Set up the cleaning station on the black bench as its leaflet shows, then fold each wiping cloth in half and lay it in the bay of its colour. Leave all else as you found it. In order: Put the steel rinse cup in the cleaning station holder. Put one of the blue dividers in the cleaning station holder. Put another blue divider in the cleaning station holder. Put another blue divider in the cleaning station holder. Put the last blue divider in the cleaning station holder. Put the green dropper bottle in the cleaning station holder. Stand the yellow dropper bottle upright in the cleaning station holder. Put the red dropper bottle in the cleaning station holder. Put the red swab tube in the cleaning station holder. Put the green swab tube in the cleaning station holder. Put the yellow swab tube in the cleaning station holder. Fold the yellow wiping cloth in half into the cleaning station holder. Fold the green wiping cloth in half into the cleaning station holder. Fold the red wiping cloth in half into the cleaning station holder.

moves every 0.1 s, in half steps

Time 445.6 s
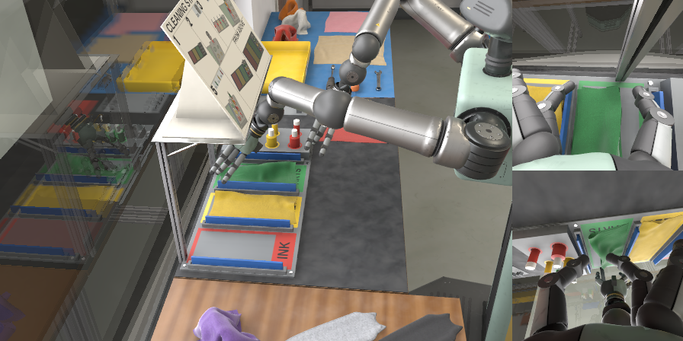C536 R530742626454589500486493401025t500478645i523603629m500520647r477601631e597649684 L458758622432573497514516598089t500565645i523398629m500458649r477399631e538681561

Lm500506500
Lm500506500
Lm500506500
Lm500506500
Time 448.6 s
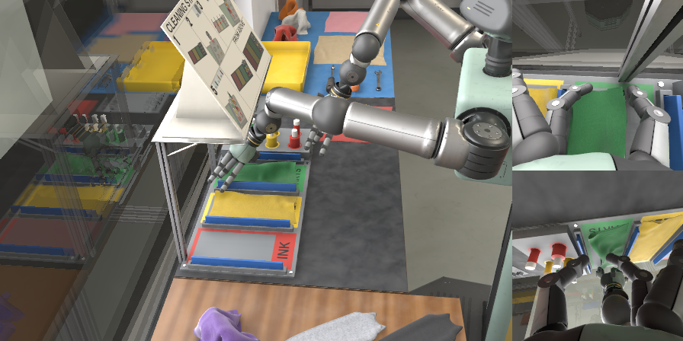C536 R530742626454589500486493401025t500478645i523603629m500520647r477601631e597649684 L456765622432573498514516598052t500554647i523398629m500485647r477398630e538686562

Lt500491501
Lt500493500
Lt500494500
hold
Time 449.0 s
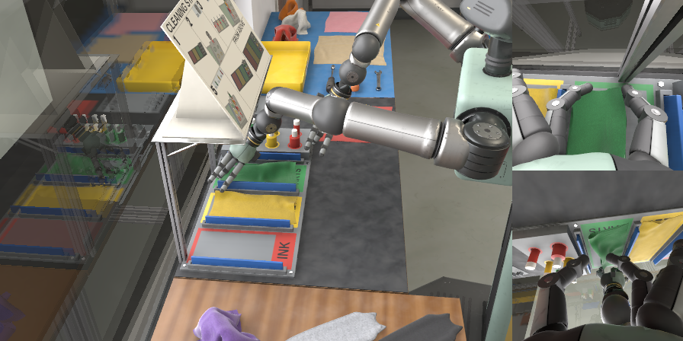C536 R530742626454589500486493401025t500478645i523603629m500520647r477601631e597649684 L456765622432573498514516598043t500546647i523398629m500485647r477398630e538686562

Lt500496499
Lt500497499
Lt500497499
Lt500496499
Lt500496499
Lt500496499
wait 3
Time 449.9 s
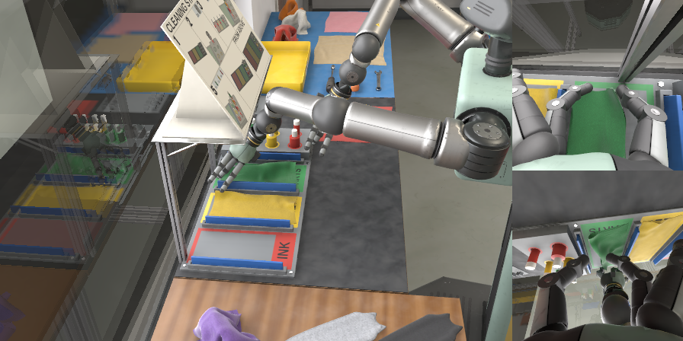C536 R530742626454589500486493401025t500478645i523603629m500520647r477601631e597649684 L456765622432573498514516598035t500538645i523398629m500485647r477398630e538686562

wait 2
L506498495
L507496492
L507494492
L506494494
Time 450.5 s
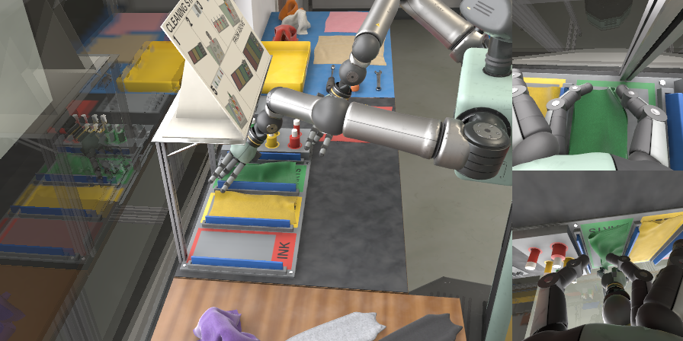C536 R530742626454589500486493401025t500478645i523603629m500520647r477601631e597649684 L457765621432573498514515598035t500538645i523398629m500485647r477398630e537685560

L506492500
L506490506
L509492513
L508494515
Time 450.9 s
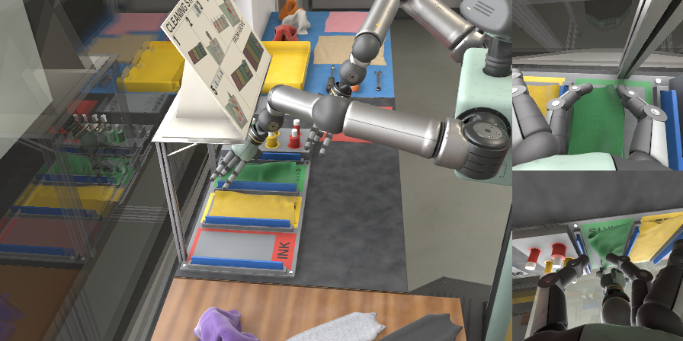C536 R530742626454589500486493401025t500478645i523603629m500520647r477601631e597649684 L458764622432573498514515598035t500538645i523398629m500485647r477398630e538685561

L509496513
L507496511
hold
hold
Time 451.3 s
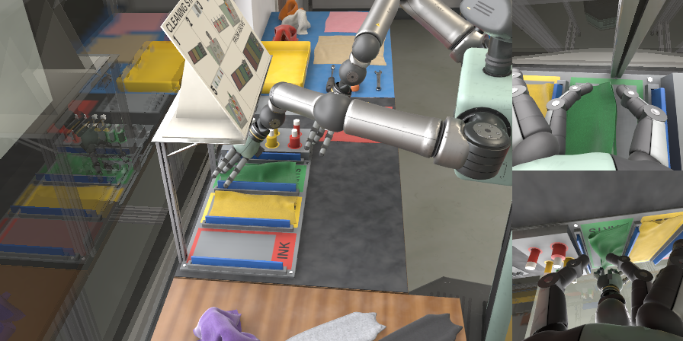C536 R530742626454589500486493401025t500478645i523603629m500520647r477601631e597649684 L459763624432573498514516598035t500538645i523398629m500485647r477398630e539685564

hold
hold
L511496499
L519494500499500498500
L530490499498500493500
